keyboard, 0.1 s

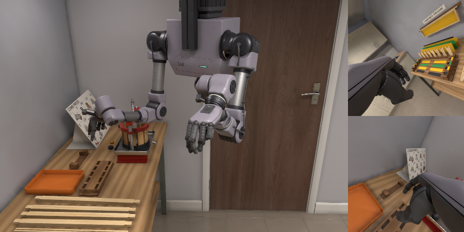R -420 586 1295, -28 96 -7, -32 -2 95, 31, tips 15 15 125, 23 78 126, 5 43 74, -11 40 66, -27 38 59. L 56 406 784, -12 95 -27, 57 29 77, 22, tips 15 -28 124, 22 -66 126, 5 -65 125, -11 -40 66, -27 -37 60. Base. Camera 815, -1 36 93, 100 3 0

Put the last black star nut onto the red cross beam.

L> x1 B -11 -17 0.7
